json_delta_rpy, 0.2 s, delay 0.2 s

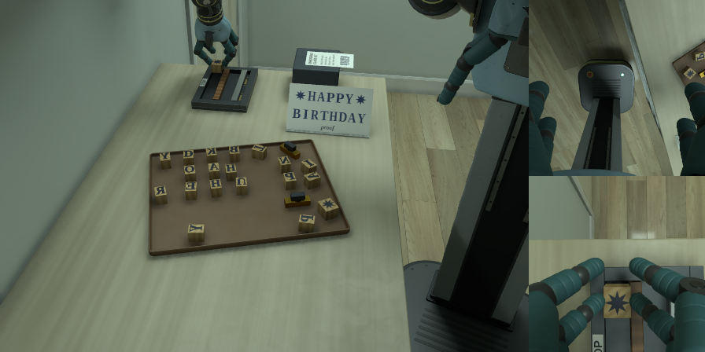R -26 -757 57, -40 -15 -91, -34 94 0, 20, tips 19 -18 131, 19 18 131, -19 19 131, -19 -19 131. L 404 -80 326, 0 0 -100, 0 -100 0, 112, tips 19 66 131, 19 -66 131, -19 -66 131, -19 66 131. Base. Camera 1010 -82 629, -70 -37 -61, -47 88 1

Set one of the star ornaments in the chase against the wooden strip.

{"right": {"position": {"x": 0.0, "y": -0.1, "z": -1.1}}}
